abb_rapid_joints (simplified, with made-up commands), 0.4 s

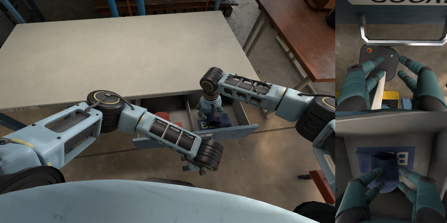R joints 66 27 -93 81 66 -84 -45, 480 -146 734, -3 -18 -98, -24 96 -17, 31, tips 19 -24 131, 19 24 131, -19 23 131, -19 -23 131. L joints 57 -1 -106 99 -129 85 32, 248 -86 719, 8 2 -100, 24 -97 0, 30, tips 18 24 131, 19 -22 131, -19 -23 131, -19 23 131. Torso joints 661. Base. Head 7 60. Camera 120 7 1344, 49 6 -87, 12 -99 0
T_ROB_R: MoveAbsJ [66.4,26.6,-92.7,80.6,66.4,-83.7,-45.4], v10, fine, tool0;
T_ROB_R: g_MoveTo 31.2;
T_ROB_R: Set_thumb [18.6,-23.8,131.5];
T_ROB_R: Set_index [18.6,23.5,130.7];
T_ROB_R: Set_middle [-18.6,23.1,130.7];
T_ROB_R: Set_ring [-18.6,-23.2,131.1];
T_ROB_L: MoveAbsJ [57.4,-1.5,-106.1,99.1,-129.2,85.0,31.8], v10, fine, tool0;
T_ROB_L: g_MoveTo 29.8;
T_ROB_L: Set_thumb [18.4,23.5,131.2];
T_ROB_L: Set_index [18.6,-22.5,130.6];
T_ROB_L: Set_middle [-18.6,-23.0,131.1];
T_ROB_L: Set_ring [-18.6,22.9,130.9];
Set_torso [661.5];
Set_base [0.0,0.0,0.0];
Set_head [6.9,60.1];

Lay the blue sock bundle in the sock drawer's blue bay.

T_ROB_R: MoveAbsJ [63.9,24.7,-93.5,76.2,64.7,-80.5,-46.6], v60, fine, tool0;
T_ROB_R: g_MoveTo 32.0;
T_ROB_R: Set_thumb [18.6,-23.8,131.6];
T_ROB_R: Set_index [18.6,24.4,130.9];
T_ROB_R: Set_middle [-18.6,24.2,130.8];
T_ROB_R: Set_ring [-18.6,-23.7,131.6];
T_ROB_L: MoveAbsJ [57.4,-1.5,-106.0,98.8,-129.0,84.9,31.6], v10, fine, tool0;
T_ROB_L: g_MoveTo 30.0;
T_ROB_L: Set_thumb [18.4,23.7,130.7];
T_ROB_L: Set_index [18.6,-22.8,130.6];
T_ROB_L: Set_middle [-18.6,-23.5,130.8];
T_ROB_L: Set_ring [-18.6,23.3,131.0];
